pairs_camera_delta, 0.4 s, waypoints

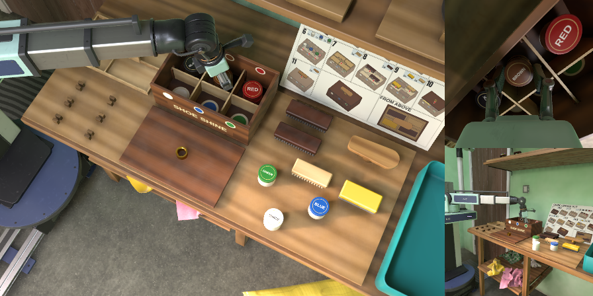R 2 -189 1331, 22 28 93, 37 86 -34, 50. Base. Camera 1236, -2 -36 -93

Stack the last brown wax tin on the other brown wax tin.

position x=+0 y=+0 z=+1 rotation rx=+0.0 ry=+0.0 rz=+0.0 grip=+15
